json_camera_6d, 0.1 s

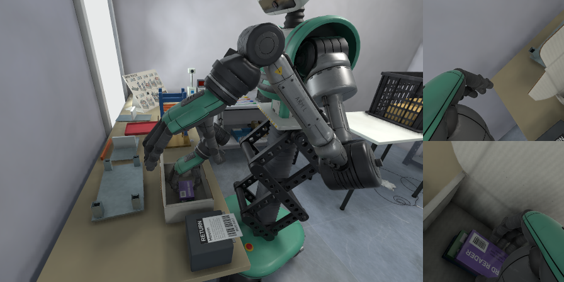R -90 163 662, -6 88 47, -97 6 -23, 47, tips 16 15 124, 21 77 125, 4 77 125, -12 76 122, -27 73 110. L -48 31 360, -4 88 48, 100 1 7, 96, tips 15 12 123, 21 -106 124, 4 -106 125, -13 -107 122, -28 -104 102. Base. Camera 501, 4 -88 -47
{"right": {"position": [-0.090, 0.163, 0.662], "rotation": [0.232, 0.474, -0.849, -0.971, 0.057, -0.234], "gripper": 0.047, "thumb": [0.016, 0.015, 0.124], "index": [0.021, 0.077, 0.125], "middle": [0.004, 0.077, 0.125], "ring": [-0.012, 0.076, 0.122], "little": [-0.027, 0.073, 0.110]}, "left": {"position": [-0.048, 0.031, 0.360], "rotation": [-0.062, -0.477, 0.877, 0.997, 0.006, 0.074], "gripper": 0.096, "thumb": [0.015, 0.012, 0.123], "index": [0.021, -0.106, 0.124], "middle": [0.004, -0.106, 0.125], "ring": [-0.013, -0.107, 0.122], "little": [-0.028, -0.104, 0.102]}, "base": [0.000, 0.000, 0.000]}

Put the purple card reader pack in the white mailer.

{"right": {"position": [-0.090, 0.161, 0.661], "rotation": [0.232, 0.474, -0.849, -0.971, 0.057, -0.234], "gripper": 0.049, "thumb": [0.016, 0.015, 0.124], "index": [0.021, 0.080, 0.125], "middle": [0.004, 0.079, 0.125], "ring": [-0.012, 0.078, 0.122], "little": [-0.027, 0.076, 0.110]}, "left": {"position": [-0.048, 0.031, 0.360], "rotation": [-0.062, -0.477, 0.877, 0.997, 0.006, 0.074], "gripper": 0.096, "thumb": [0.015, 0.012, 0.123], "index": [0.021, -0.106, 0.124], "middle": [0.004, -0.106, 0.125], "ring": [-0.013, -0.107, 0.122], "little": [-0.028, -0.104, 0.102]}, "base": [0.000, 0.000, 0.000]}
